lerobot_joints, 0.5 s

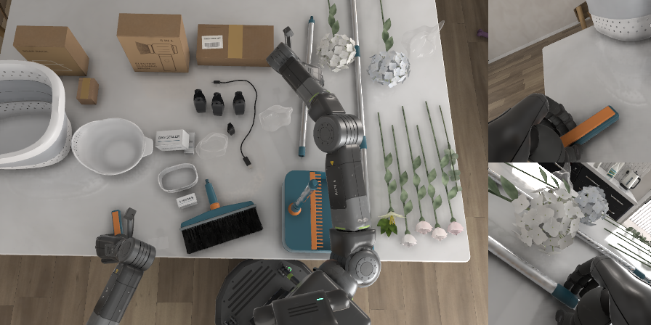R joints -63 144 17 44 -64 87 -51, 511 -596 939, 7 -4 -100, -73 -68 -3, 31, tips 15 24 124, 21 70 126, 4 70 126, -12 71 122, -27 72 110. L joints 93 41 -90 108 49 -94 121, 545 188 942, 20 -18 -96, -64 -77 1, 20, tips 16 -28 124, 21 -64 125, 4 -62 125, -13 -64 121, -28 -61 109. Torso joints 260. Camera 202 10 2171, 19 -20 -96, -70 -72 1
{"right_j1.pos": -63.4, "right_j2.pos": 143.6, "right_j3.pos": 17.4, "right_j4.pos": 43.6, "right_j5.pos": -63.9, "right_j6.pos": 87.3, "right_j7.pos": -51.1, "right_grip.pos": 33, "right_thumb_x.pos": 15.3, "right_thumb_y.pos": 23.6, "right_thumb_z.pos": 124.3, "right_index_x.pos": 20.7, "right_index_y.pos": 69.9, "right_index_z.pos": 125.7, "right_middle_x.pos": 3.8, "right_middle_y.pos": 69.9, "right_middle_z.pos": 125.5, "right_ring_x.pos": -12.5, "right_ring_y.pos": 71.0, "right_ring_z.pos": 121.5, "right_little_x.pos": -27.3, "right_little_y.pos": 72.4, "right_little_z.pos": 109.7, "left_j1.pos": 92.7, "left_j2.pos": 41.2, "left_j3.pos": -90.3, "left_j4.pos": 108.4, "left_j5.pos": 49.4, "left_j6.pos": -94.0, "left_j7.pos": 121.5, "left_grip.pos": 21, "left_thumb_x.pos": 15.9, "left_thumb_y.pos": -28.0, "left_thumb_z.pos": 124.1, "left_index_x.pos": 20.7, "left_index_y.pos": -63.9, "left_index_z.pos": 125.2, "left_middle_x.pos": 3.6, "left_middle_y.pos": -62.4, "left_middle_z.pos": 125.0, "left_ring_x.pos": -12.8, "left_ring_y.pos": -63.8, "left_ring_z.pos": 120.9, "left_little_x.pos": -27.8, "left_little_y.pos": -60.9, "left_little_z.pos": 108.8, "t1.pos": 259.5}

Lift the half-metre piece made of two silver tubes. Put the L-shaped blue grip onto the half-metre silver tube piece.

{"right_j1.pos": -64.8, "right_j2.pos": 144.0, "right_j3.pos": 17.6, "right_j4.pos": 41.8, "right_j5.pos": -63.8, "right_j6.pos": 87.3, "right_j7.pos": -51.6, "right_grip.pos": 33, "right_thumb_x.pos": 15.3, "right_thumb_y.pos": 23.8, "right_thumb_z.pos": 124.4, "right_index_x.pos": 20.7, "right_index_y.pos": 69.8, "right_index_z.pos": 125.7, "right_middle_x.pos": 3.8, "right_middle_y.pos": 69.9, "right_middle_z.pos": 125.6, "right_ring_x.pos": -12.5, "right_ring_y.pos": 70.2, "right_ring_z.pos": 122.0, "right_little_x.pos": -27.3, "right_little_y.pos": 71.7, "right_little_z.pos": 109.7, "left_j1.pos": 92.6, "left_j2.pos": 41.3, "left_j3.pos": -90.3, "left_j4.pos": 108.4, "left_j5.pos": 49.5, "left_j6.pos": -94.0, "left_j7.pos": 121.5, "left_grip.pos": 5, "left_thumb_x.pos": 14.5, "left_thumb_y.pos": -55.1, "left_thumb_z.pos": 114.1, "left_index_x.pos": 19.9, "left_index_y.pos": -48.9, "left_index_z.pos": 120.3, "left_middle_x.pos": 4.3, "left_middle_y.pos": -55.0, "left_middle_z.pos": 121.8, "left_ring_x.pos": -12.5, "left_ring_y.pos": -62.2, "left_ring_z.pos": 120.6, "left_little_x.pos": -26.8, "left_little_y.pos": -60.9, "left_little_z.pos": 108.8, "t1.pos": 259.6}
